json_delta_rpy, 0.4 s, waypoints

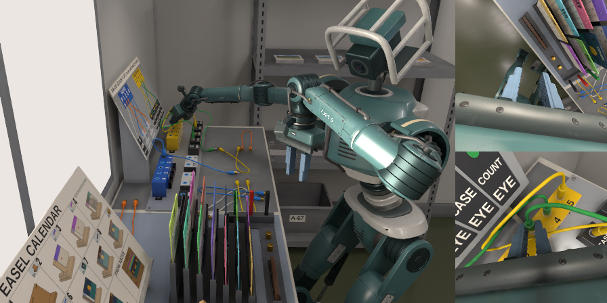R 438 -839 103, 35 -59 -73, -85 -52 1, 14. L 331 165 322, 0 1 -100, 34 -94 -1, 32. Base. Camera 785 1030 807, -28 -87 -41, -95 30 2

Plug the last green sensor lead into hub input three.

{"right": {"position": {"x": 0.1, "y": 0.1, "z": -5.0}, "rotation": {"roll": -0.6, "pitch": -0.5, "yaw": 0.0}, "grip": 0.06}, "left": {"position": {"x": -0.4, "y": -0.7, "z": -0.6}, "rotation": {"roll": -0.1, "pitch": 0.1, "yaw": -0.3}}, "base": {"forward": 0.1, "left": -0.3, "turn_left": 0.0}}
